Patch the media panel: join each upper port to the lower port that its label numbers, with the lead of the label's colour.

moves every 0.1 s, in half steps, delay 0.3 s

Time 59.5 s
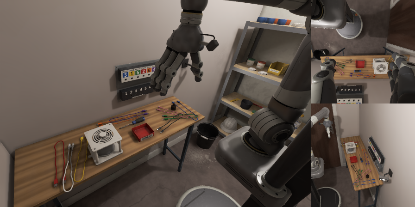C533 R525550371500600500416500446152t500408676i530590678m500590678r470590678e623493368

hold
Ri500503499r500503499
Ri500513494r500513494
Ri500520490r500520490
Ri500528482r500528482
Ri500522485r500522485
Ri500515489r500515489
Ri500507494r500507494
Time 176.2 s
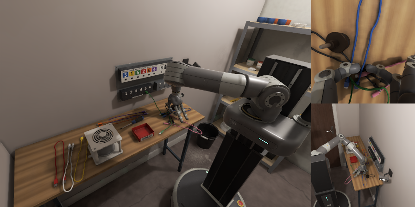C533 R549677495503600498561497421013t500481658i530622660m500517660r470625657e528560411

hold
R500494500
R501488498
hold
R500498500
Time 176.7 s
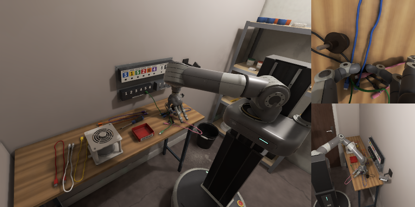C533 R549678495503600499561497421013t500481658i530622660m500517660r470625657e528560411

hold
hold
Rt500505500i500503497m500496500
Rm500495500
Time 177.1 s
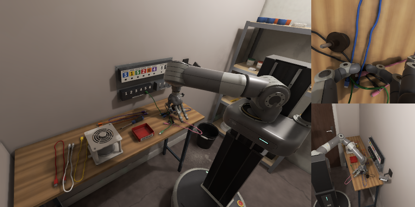C533 R548676495503600499562497421013t500481658i530622660m500517660r470625657e528559411

Rt500505500m500495500
Rt500504500m500495500
Rt500504500m500495500
Rm500495500
Rt500504500m500495500
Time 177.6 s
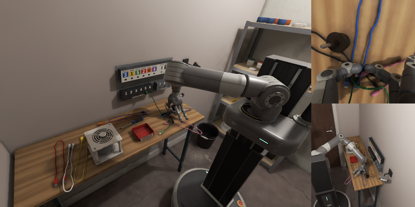C533 R549676495503600499561497421005t500485658i530621660m500513660r470625657e528559411

Rt500504500m500494500
Rt500505499m500493499
Rt500505497i500503497m500491495r500499501
Rt500514491i500500499m500479485r500494505
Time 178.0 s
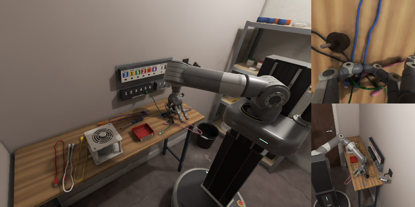C533 R549676495503600499561497421000t500487658i530621660m500509661r470625657e528559411

R500498500t500519487i500498502m500472478r500493506
R500482500t500514490i500500499m500478483r500495504
R500464500t500501495i500503497m500494492r500501499
R501456498t500491498i500505496m500509497r500505496
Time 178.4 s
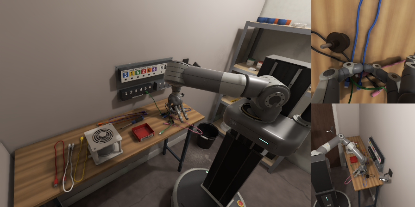C533 R549676495503600499561497421000t500488659i530620662m500508662r470623658e528559411

R500456500t500489499i500505496m500512498r500506495
R500472500t500488500m500513500
R500490500t500494501i500505496m500507501
Ri500504496m500502501
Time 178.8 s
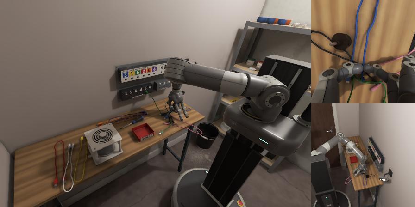C533 R549670494503600499561497421000t500487657i530616664m500509659r470621660e528554410

hold
Ri500504496
Rt500501500
hold
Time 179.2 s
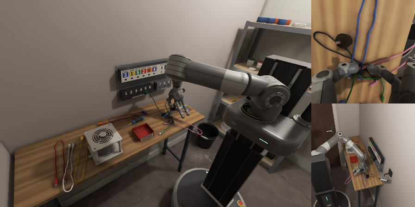C533 R549666495503600499561497421020t500477658i530622660m500521660r470625657e529552409

hold
hold
R500520500
R500538500
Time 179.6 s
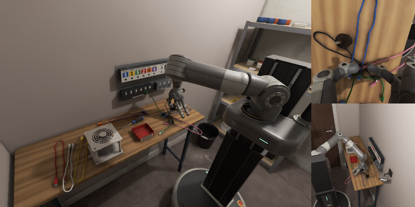C533 R549666495503600499561497421020t500478658i530621660m500521660r470625657e529552409

R502542501i500505496
R500536500
R502530501i500503497
R500524500
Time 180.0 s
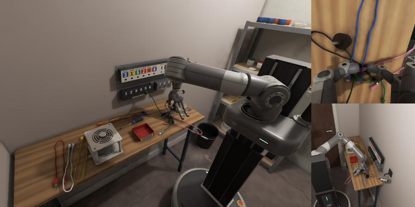C533 R549670494503600498561497421019t500478658i530621660m500520660r470625657e528555410

R501514498
hold
hold
R500500500
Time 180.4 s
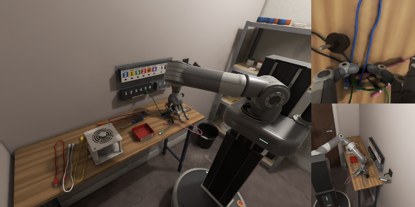C533 R549677495503600498561497421019t500478658i530625657m500520660r470625657e528559412

hold
R501498498
R503492497
R503490497
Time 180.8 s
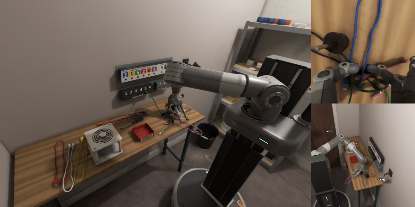C533 R549678494503600499561497421019t500478658i530625657m500520660r470625657e528560412

hold
hold
hold
Rt500505500m500495500
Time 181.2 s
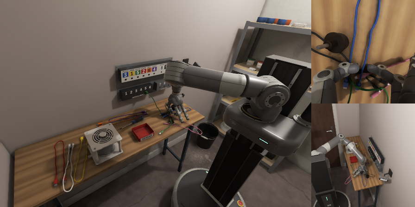C533 R549677494503600499562497421019t500478658i530625657m500520660r470625657e528559411

hold
Rm500495500
Rt500504500m500495500
Rm500495500
Rt500503500m500495500
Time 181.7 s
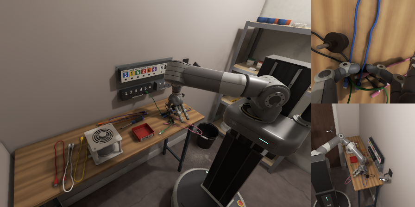C533 R549677494503600499561497421013t500481658i530625657m500517660r470625657e528559411

Rt500504500m500495500
Rt500504500m500495500
Rt500504500m500495500
Rt500505499m500494499
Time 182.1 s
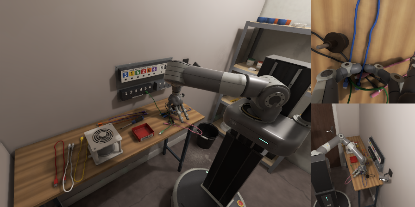C533 R549677494503600499561497421004t500484658i530625657m500512660r470625657e528559411

Rt500505499m500493499
Rt500504497i500499501m500493496r500499501
Rt500512492i500494505m500481487r500494505
Rt500519486i500493506m500470476r500493506
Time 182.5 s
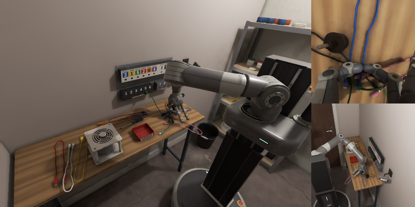C533 R549677494503600499561497421000t500487659i530625657m500509662r470625657e528559411

Rt500521485i500493506m500468473r500493506
Ri500492506r500492506
Ri500492506r500492506
Ri500492506r500492506
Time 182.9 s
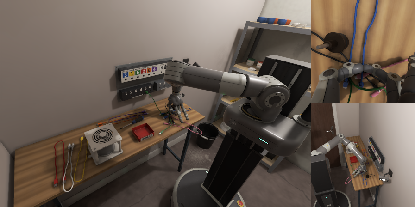C533 R549677494503600499561497421000t500488659i530621660m500507661r470620661e528559411

Ri500492505r500492505
R505492498i500492505r500492505
R514476492500496500500i500492505r500493504
R528464489500490500500i500492505r500493504
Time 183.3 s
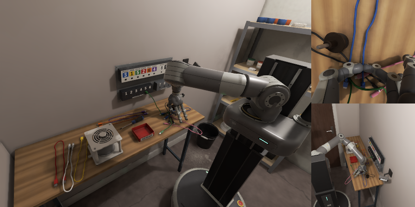C533 R549677494503600499561497421000t500488659i530612667m500507661r470612667e528559411

R549468488500478500500i500494503
R560478492500468500500i500497501r500495502
R555492501500466500500i500498500
R546502508499464497500i500497501r500497501e507492526
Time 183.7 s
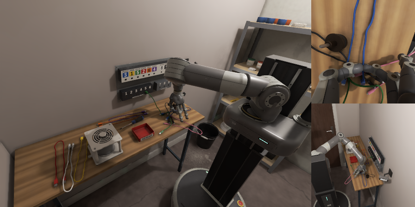C533 R552672493503600499564497423000t500488659i530603673m500507661r470603673e528554410

R541508511499462497500i500496502r500496501e509496529
R538508514500462500500e510496531
R537508516500464500500r500498501
R535514515500466500500
